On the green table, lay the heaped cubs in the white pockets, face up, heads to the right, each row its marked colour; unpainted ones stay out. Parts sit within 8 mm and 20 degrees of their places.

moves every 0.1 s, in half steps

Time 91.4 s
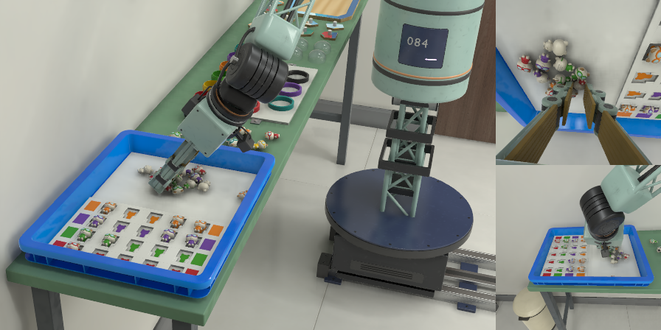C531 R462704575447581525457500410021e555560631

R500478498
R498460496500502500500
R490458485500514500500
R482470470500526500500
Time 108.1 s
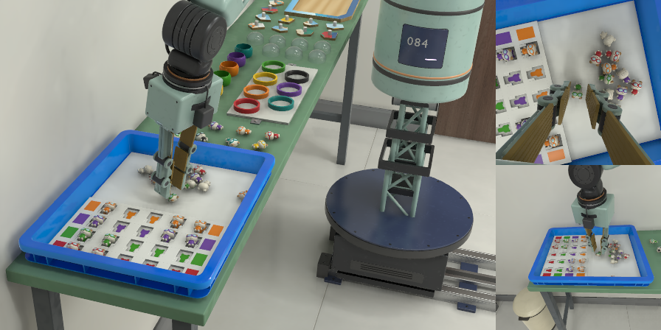C531 R467700565484598513562500579031e543563638

hold
R500514500
R498524502500502502500
R496530502
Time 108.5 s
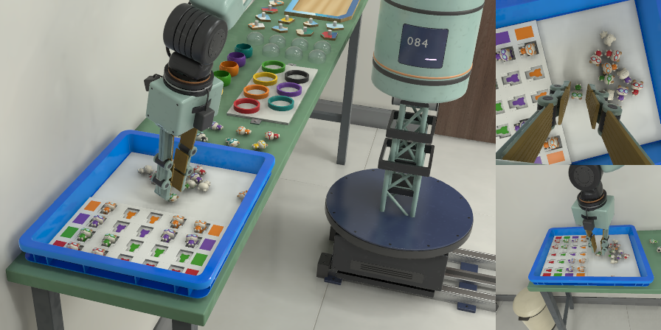C531 R466702565484598513562500578031e543565638

R496522502
hold
R498504500500500500488
hold
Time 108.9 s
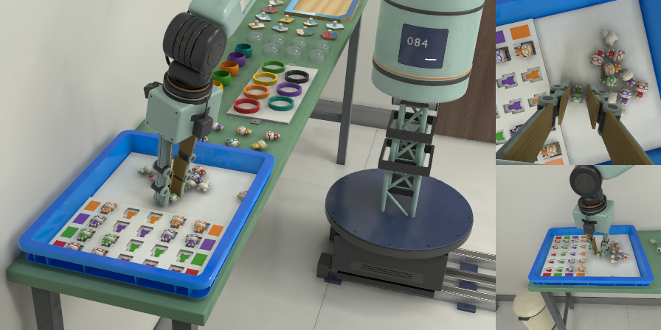C531 R466705565484598513563500578031e542567637

hold
hold
R502496500
R500480498
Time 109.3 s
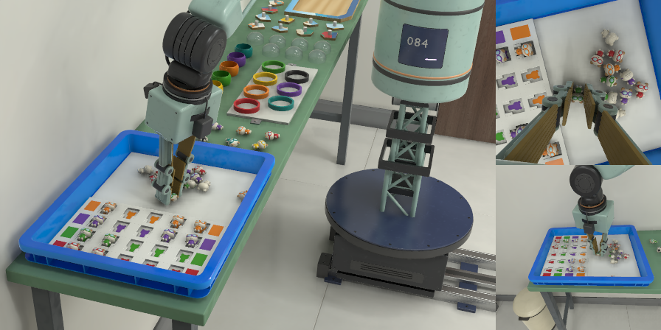C531 R466705565484598513563500578021e542567637

R500462496500494500500
R493450479498474496500
R487454461495450493500
R480466450495434493500
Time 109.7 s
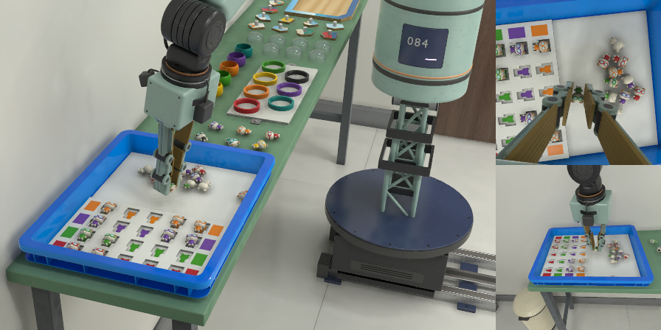C531 R465696561484598509548500588021e543562639

R482480446493428495500
R482494446494426497500
R482498450492426499500
R482500452490428501500
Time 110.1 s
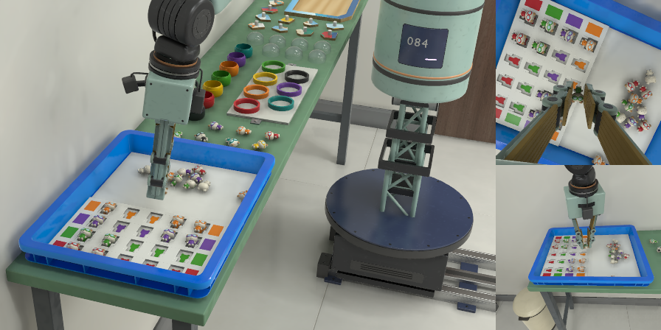C531 R461693551485599498497502600021e541566639

R482502454490428503500
R482504454491428505500
R482506452489426507500
R482506454489428509500
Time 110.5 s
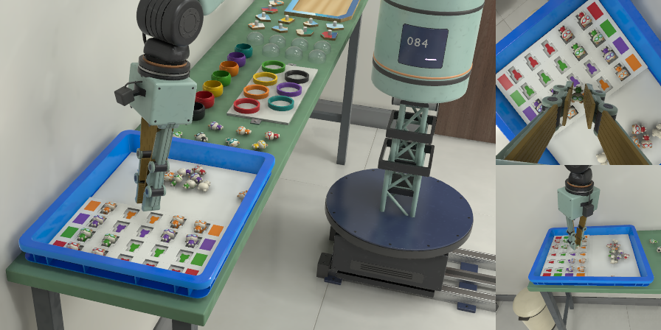C531 R458693542487598487454505588021e538570640

R482510452487428512500
R480516446487428514500
R479520444488430516500
R482526450490442515500
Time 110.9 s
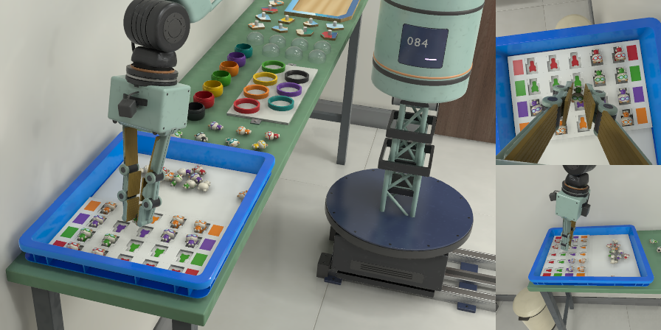C531 R454696530490596473412504548021e535580640

R488526463489458513500
R491516479491478509500
hold
hold
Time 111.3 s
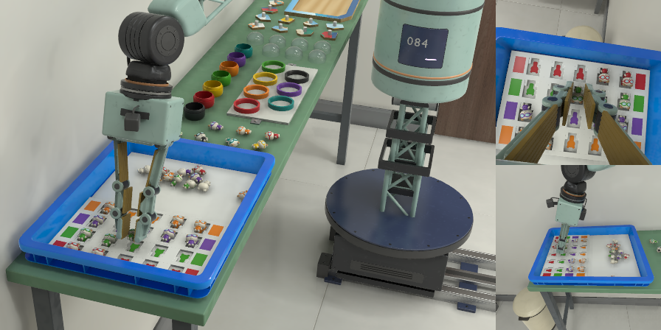C531 R452700525490594467404500530021e534586640

hold
hold
hold
R500512502500502498500
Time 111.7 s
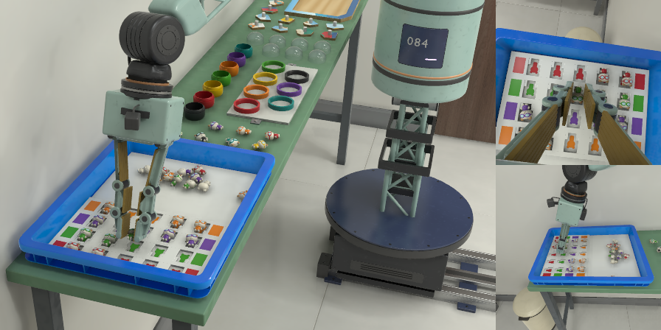C531 R452699525489594467405500530021e534585640

R498524502502504498500
R498528502
R500518500
R500508502
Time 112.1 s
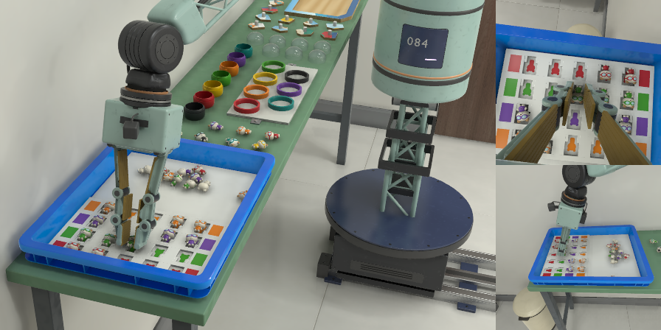C531 R452704525490594468405501532021e533590639

R500506500500500500512
hold
hold
hold
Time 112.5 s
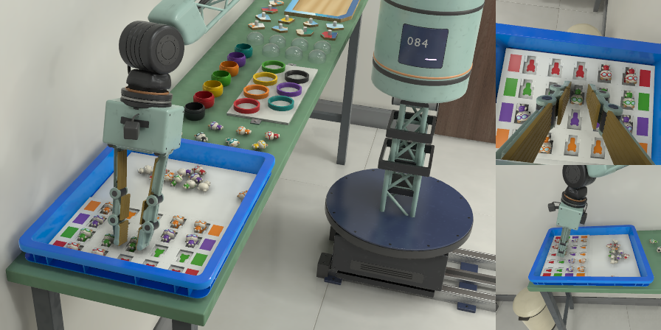C531 R452704525490594468405500532033e533590639

R500500500
R500482500
R501462506502502500500
R512450535505510495500
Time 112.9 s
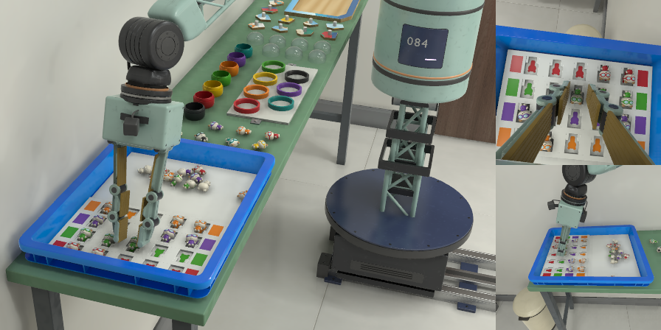C531 R452701526490594468405500532033e534586640

R528456569511518491488
R540470598516528486500
R545482608520534482500
R547496613526536481500
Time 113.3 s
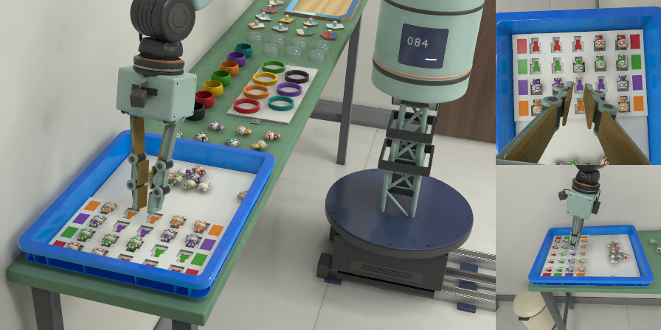C531 R459694543492597477413504549021e536563644

R548504615528538481500
R547514611528536485500
R543520606527534487500
R536524584521524489500
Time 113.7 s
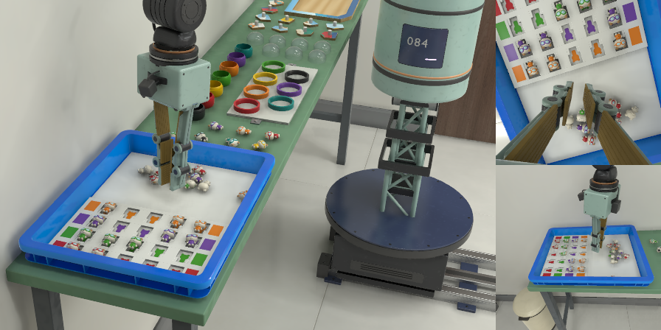C531 R468696566497600493429503570021e537551648

R525526557515516492500
R513520529
R505510509508502497500
hold
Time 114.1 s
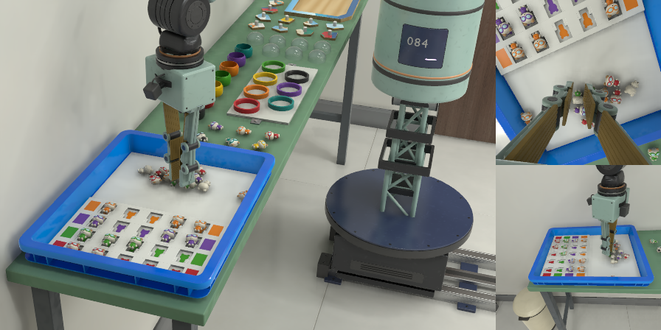C531 R471699574500600499434501575021e537550649

hold
hold
hold
hold
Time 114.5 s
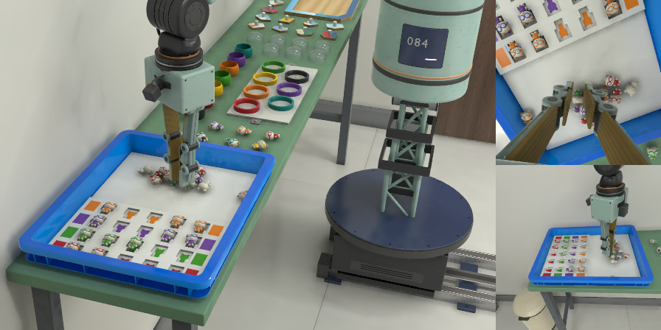C531 R471700574500600500434500575021e537551648

R500498498
hold
hold
hold
R500510502
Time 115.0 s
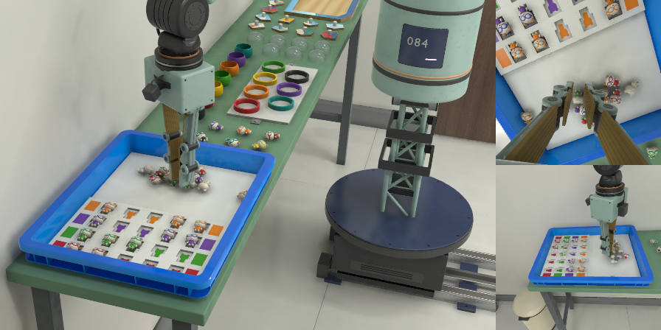C531 R471699573500600500434500575021e537551648

R500520502500502500500
R498526502
R498520500
R500514500
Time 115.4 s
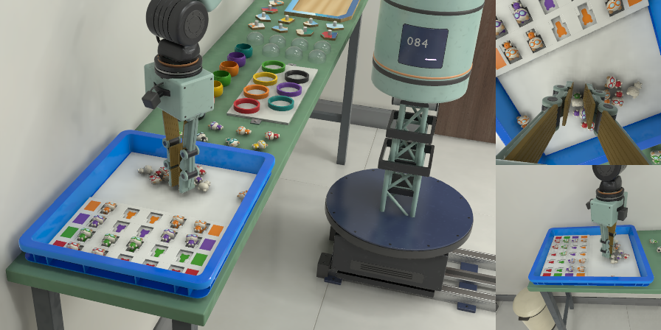C531 R471703574501600500434500576021e536554648

R502514500
R500510500
R500504500498500500491
hold
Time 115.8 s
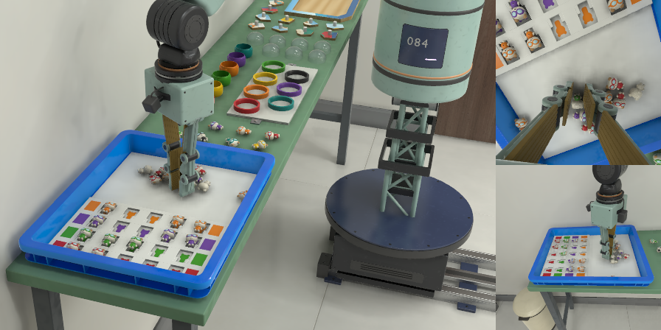C531 R471705574500600500434500576021e536555647

hold
hold
R500498500
R500482500
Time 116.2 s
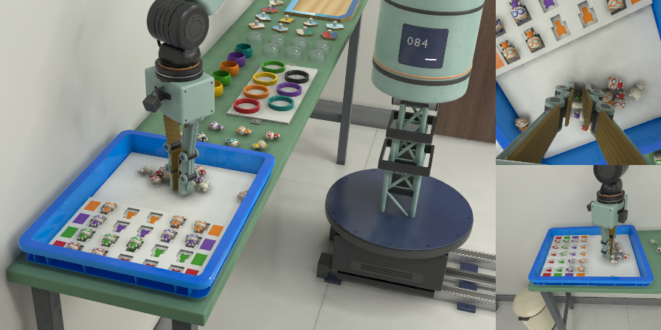C531 R471705574500600499435501576015e536555648

R498464498500504500500
R487452489500524500500
R473458477502546500500
R462482466502566500500
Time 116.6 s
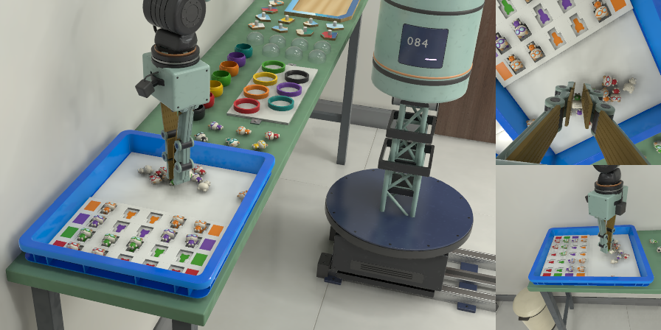C531 R469697571500600499448501585015e536553648

R460508464500574500500
R473536475500552500500
R489548489
R498542498498504502500
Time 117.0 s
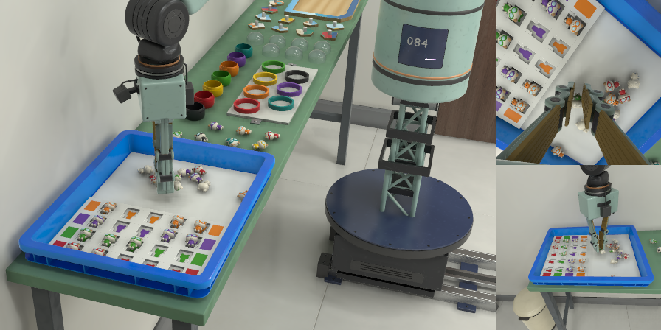C531 R463702566501600501481499598015e533566645

R500526500
R500510500
R500504500498500500506
hold
